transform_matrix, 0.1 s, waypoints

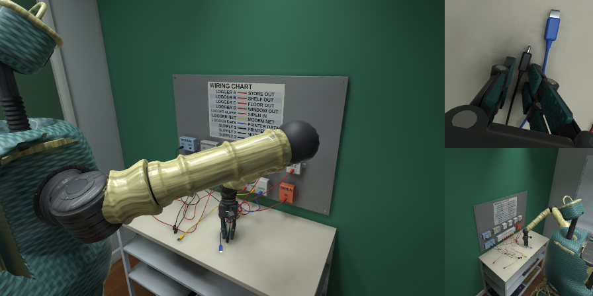R 610 -251 28, -11 -5 -99, -40 92 0, 22. Camera -180 -747 766, 79 52 -34, 54 -84 -2
matrix: -0.909 -0.403 -0.109 0.610 -0.400 0.915 -0.048 -0.251 0.119 0.000 -0.993 0.028; gripper: 0.022

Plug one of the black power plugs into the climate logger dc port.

matrix: -0.910 -0.400 -0.107 0.610 -0.397 0.916 -0.049 -0.252 0.118 -0.002 -0.993 0.019
